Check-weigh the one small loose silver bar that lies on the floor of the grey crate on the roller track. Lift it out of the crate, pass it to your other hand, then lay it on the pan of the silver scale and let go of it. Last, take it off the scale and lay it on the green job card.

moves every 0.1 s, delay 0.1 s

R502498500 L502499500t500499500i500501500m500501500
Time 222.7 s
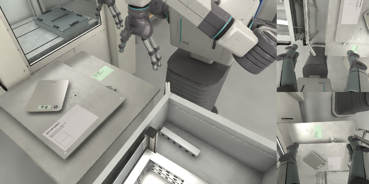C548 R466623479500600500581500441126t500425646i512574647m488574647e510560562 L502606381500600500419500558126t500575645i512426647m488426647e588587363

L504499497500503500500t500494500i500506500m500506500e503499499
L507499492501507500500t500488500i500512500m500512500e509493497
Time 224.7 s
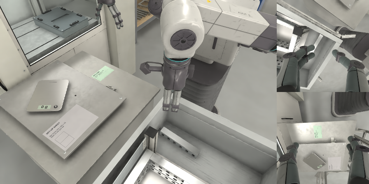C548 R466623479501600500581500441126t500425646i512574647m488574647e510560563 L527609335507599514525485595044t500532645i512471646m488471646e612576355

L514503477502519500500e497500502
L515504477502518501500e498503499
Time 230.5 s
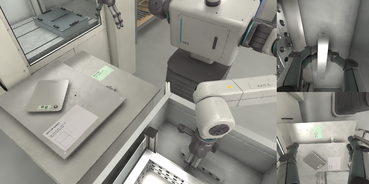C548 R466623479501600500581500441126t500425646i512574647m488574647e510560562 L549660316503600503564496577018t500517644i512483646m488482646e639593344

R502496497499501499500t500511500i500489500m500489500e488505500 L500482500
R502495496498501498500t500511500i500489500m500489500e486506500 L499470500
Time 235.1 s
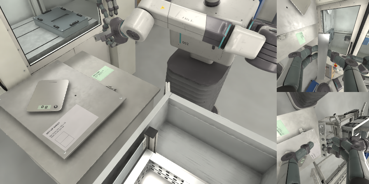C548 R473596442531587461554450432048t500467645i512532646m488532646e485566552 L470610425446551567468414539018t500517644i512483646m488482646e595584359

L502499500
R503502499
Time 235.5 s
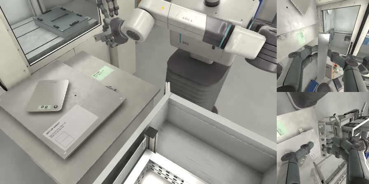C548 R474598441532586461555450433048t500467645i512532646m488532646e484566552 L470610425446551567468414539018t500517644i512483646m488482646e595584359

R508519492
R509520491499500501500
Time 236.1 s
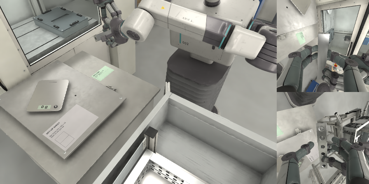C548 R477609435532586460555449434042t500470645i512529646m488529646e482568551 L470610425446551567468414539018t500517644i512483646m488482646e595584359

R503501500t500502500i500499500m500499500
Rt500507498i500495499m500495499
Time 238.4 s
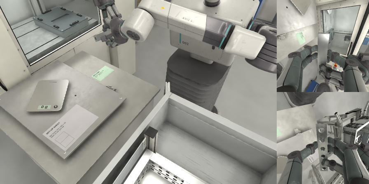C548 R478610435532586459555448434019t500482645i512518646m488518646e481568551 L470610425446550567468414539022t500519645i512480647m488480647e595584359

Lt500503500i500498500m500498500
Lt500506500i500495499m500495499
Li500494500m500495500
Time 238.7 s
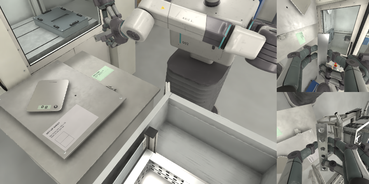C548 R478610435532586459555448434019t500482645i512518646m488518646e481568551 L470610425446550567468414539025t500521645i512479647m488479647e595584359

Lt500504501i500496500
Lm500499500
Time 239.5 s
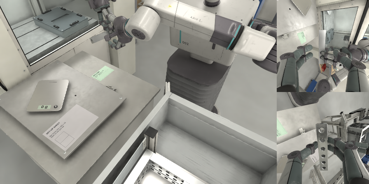C548 R468618443531587461557451434019t500482645i512518646m488518646e480574555 L476604418446550567468414539058t500538645i512463646m488464646e603584355

R455524493506496507500 L522480475e518499492
R454523489507496507500 L520482478e517499495
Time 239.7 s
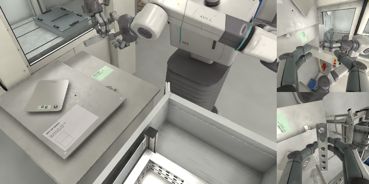C548 R458624443528590466560456434019t500482645i512518646m488518646e476573549 L481600412446550567468414539059t500539645i512462646m488463646e608584353

R455522488507496507500 L516485484e511500496
R455522489506496508500 L512490489e506501497
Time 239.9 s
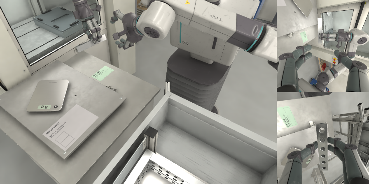C548 R447629440525592471564462434019t500482645i512518646m488518646e472571542 L485597407446550567468414539060t500539645i512462646m488463646e611583352

R455521488506496508500 L508492494
R454523488506496508500 L505495497
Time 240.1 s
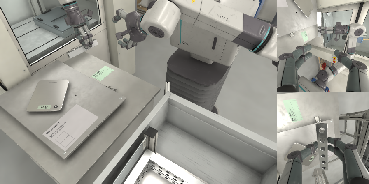C548 R437634438521595476568468434019t500482645i512518646m488518646e468570534 L486596405446550567468414539060t500539645i512462646m488463646e612583352

R455522488506496508500
R454522488506496508500
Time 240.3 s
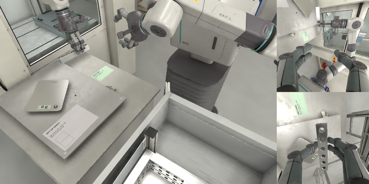C548 R427640436517597482572475435019t500482645i512518646m488518646e465569525 L487595405446550567468414539060t500539645i512462646m488463646e612583352

R455522487506496508500
R455523487506496508500
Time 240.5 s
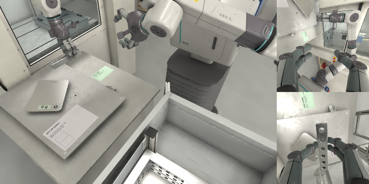C548 R417645434513598487575482436019t500482645i512518646m488518646e462570516 L487595405446551567468414539060t500539645i512462646m488463646e612583352

R458525488505496508500
R462529489505496507500
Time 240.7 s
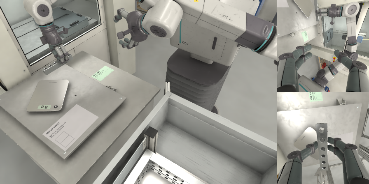C548 R407651432508599493577489437019t500482645i512518646m488518646e460572507 L487595405446551567468414539060t500539645i512462646m488463646e612583352

R466535490504496506500
R474541492503497505500
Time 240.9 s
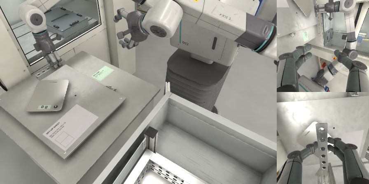C548 R398659430504600497580495440019t500482645i512518646m488518646e457577498 L487595405446551567468414539060t500539645i512462646m488463646e612583352

R482542495502499504500
R490540496501499503500
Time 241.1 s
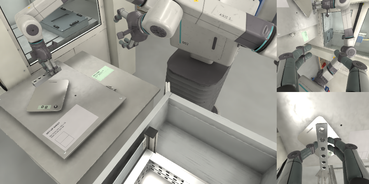C548 R392668429502600500581498441019t500482645i512518646m488518646e455582493 L487595405446551567468414539060t500539645i512462646m488463646e612583352

R496532498
R500524500
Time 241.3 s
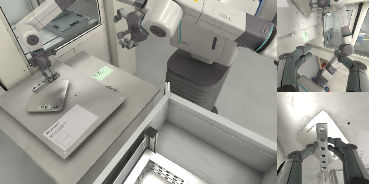C548 R390677428501600501581500442019t500482645i512518646m488518646e454586491 L487595405446551567468414539060t500539645i512462646m488463646e613583352

R501512500
R502503500
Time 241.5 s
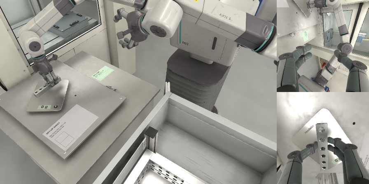C548 R390682428500600501581500442019t500482645i512518646m488518646e453587490 L487595405446551567468414539060t500539645i512462646m488463646e613583352

hold
hold
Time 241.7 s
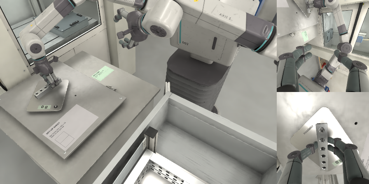C548 R390683428500600500581500442019t500482645i512518646m488518646e453587490 L487595405446551567468414539060t500539645i512462646m488463646e613583352

hold
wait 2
R502495501
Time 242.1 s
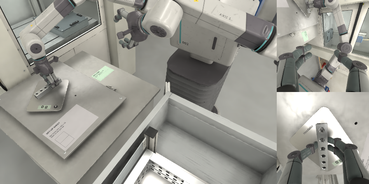C548 R390683428500600500581500442019t500482645i512518646m488518646e453587490 L487595405446551567468414539060t500539645i512462646m488463646e612583352

hold
hold
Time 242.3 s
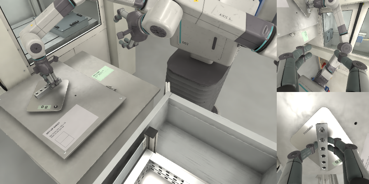C548 R390682428500600500581500442019t500482645i512518646m488518646e453587490 L487595405446551567468414539060t500539645i512462646m488463646e612583352

hold
hold
R501498500500500501500
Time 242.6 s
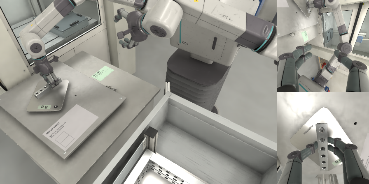C548 R390682428500600500581500442019t500482645i512518646m488518646e453587490 L487595405446551567468414539060t500539645i512462646m488463646e612583352

R502500500499501502500
R502502500499501502500
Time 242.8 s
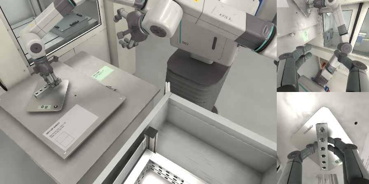C548 R390683427499600500581501441019t500482645i512518646m488518646e453587490 L487595405446551567468414539060t500539645i512462646m488463646e612583352

R502502501499500502500
R502503501499500502500
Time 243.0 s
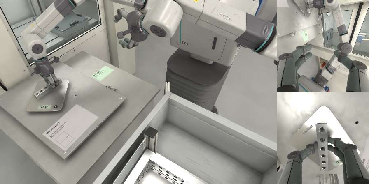C548 R390684427498600499581501441019t500482645i512518646m488518646e453587491 L487595405446551567468414539060t500539645i512462646m488463646e612583352

R502503501499501502500
R502502500499501502500
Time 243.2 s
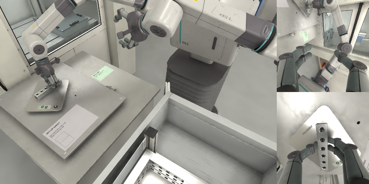C548 R390685428496600499580502441019t500482645i512518646m488518646e453587491 L487595405446551567468414539060t500539645i512462646m488463646e612583352

R502502500
R502502500
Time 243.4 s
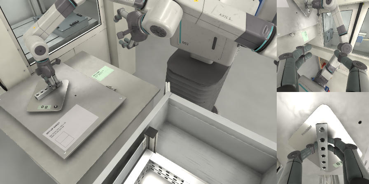C548 R390686428495600498580503440019t500482645i512518646m488518646e453587491 L487595405446551567468414539060t500539645i512462646m488463646e612583352

R502503500
R501502500
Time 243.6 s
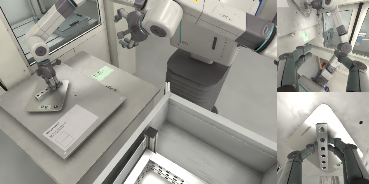C548 R390687427495600498580503440019t500482645i512518646m488518646e453587491 L487595405446551567468414539060t500539645i512462646m488463646e612583352

R502498501
hold
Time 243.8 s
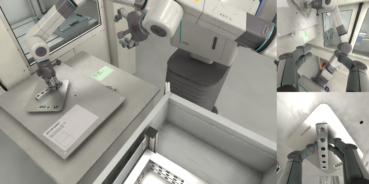C548 R390687427495600498580503440019t500482645i512518646m488518646e453588491 L487595405446550567468414539060t500539645i512462646m488463646e612583352

hold
hold
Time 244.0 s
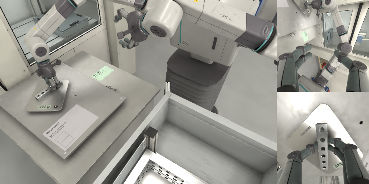C548 R390687427496600498580503440019t500482645i512518646m488518646e453587491 L487595405446551567468414539060t500539645i512462646m488463646e612583352

hold
R501498500
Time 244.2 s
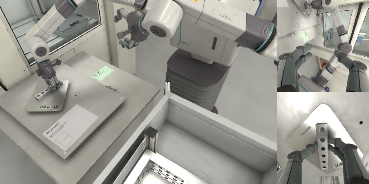C548 R390687428495600498580503440019t500482645i512518646m488518646e453587491 L487595405446551567468414539060t500539645i512462646m488463646e612583352

Rt500520492i500484494m500484494
Rt500508497i500494498m500494498
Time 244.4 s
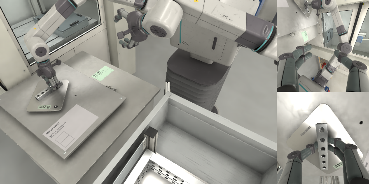C548 R390687427496600498580503440019t500482645i512518646m488518646e453588491 L487595405446551567468414539060t500539645i512462646m488463646e612583352

Rt500499500i500501500m500501500
Rt500499500i500501500m500501500
